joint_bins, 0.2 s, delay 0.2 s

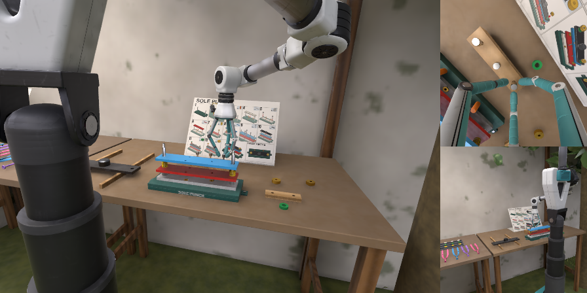R joints 63 58 -83 91 -105 74 -66, 490 -299 72, 0 0 -100, 17 -99 0, 24, tips 0 -18 200, 16 9 200, -16 10 200. Torso joints 487. Base. Camera -338 -275 351, 96 -1 -29, 0 -100 4

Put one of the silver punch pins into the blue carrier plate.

128 128 128 128 128 128 128 20 128 134 128 124 126 128 131 126 128 128 128 128 128
